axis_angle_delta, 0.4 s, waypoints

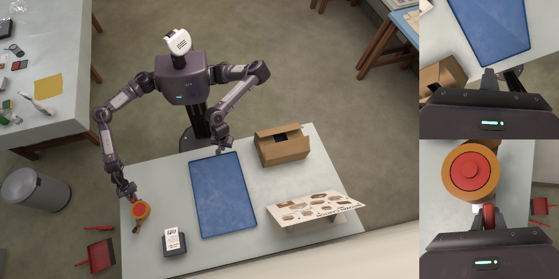R 659 -389 79, 46 17 -87, 34 -94 0, 22. L 475 189 327, 0 0 -100, -33 -95 0, 0. Base. Camera 1007 207 1492, -45 -7 -89, 5 99 -10

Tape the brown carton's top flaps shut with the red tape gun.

right position: -1.4 -0.2 11.7; rotation: 0.38 -0.75 -0.54 0.9; gripper: 0.0
left position: 0.0 0.0 0.0; rotation: -0.60 -0.63 0.49 0.3
base: 0.0 0.0 0.0
